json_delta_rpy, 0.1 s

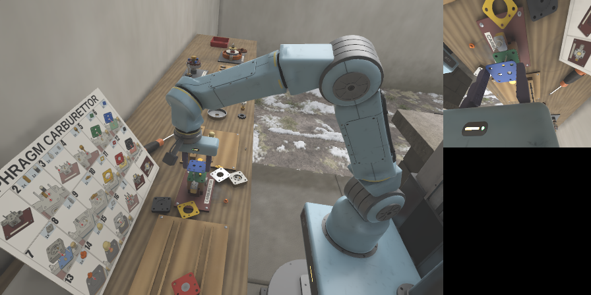R 572 20 115, 0 1 -100, 100 0 0, 50. Camera 451 539 579, 5 -80 -60, -99 -13 8

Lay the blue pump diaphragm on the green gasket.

{"arm": {"position": {"x": 0.4, "y": -0.6, "z": -0.5}, "rotation": {"roll": -1.3, "pitch": 0.0, "yaw": 0.0}, "grip": 0.65}}
